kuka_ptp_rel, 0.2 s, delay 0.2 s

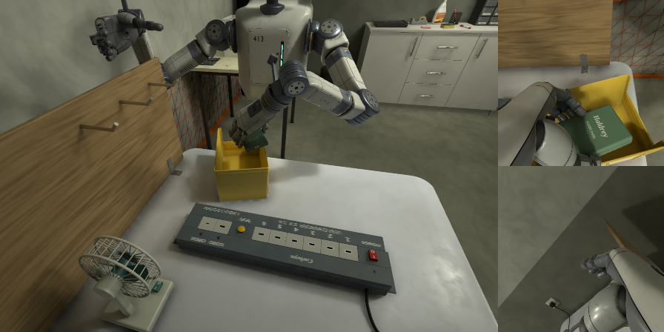R joints 28 54 14 122 -106 55 -89, 475 -211 1173, 43 90 -4, 90 -43 0, 96, tips 15 -12 123, 21 106 124, 4 106 125, -13 107 122, -28 104 102. L joints 53 27 -44 104 85 -91 6, 359 4 891, -43 -7 -90, -41 90 12, 57, tips 14 -10 125, 21 -80 125, 4 -85 125, -13 -84 122, -28 -89 109. Torso joints 489. Camera 959 167 1259, -75 -22 -62, -25 97 -3

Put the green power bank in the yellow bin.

R: PTP_REL {A1 0.08, A2 0.02, A3 -0.08, A4 0.05, A5 -0.08, A6 0.01, A7 0.10}
L: PTP_REL {A1 1.03, A2 -2.27, A3 -1.19, A4 -2.03, A5 0.04, A6 -0.63, A7 -1.39}
L: GRIP(42.8)
